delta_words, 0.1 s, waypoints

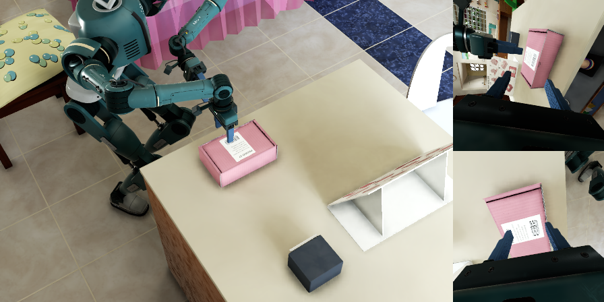R -72 1385 1188, 0 100 0, -51 0 86, 66. L -134 1369 1348, 48 40 -78, -20 92 35, 70. Base. Camera 1536, -4 78 62, 100 5 0

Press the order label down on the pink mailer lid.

R left 32 up 19 near 26 tipaway 0 open 3 L near 1 tipaway 0 B500500500
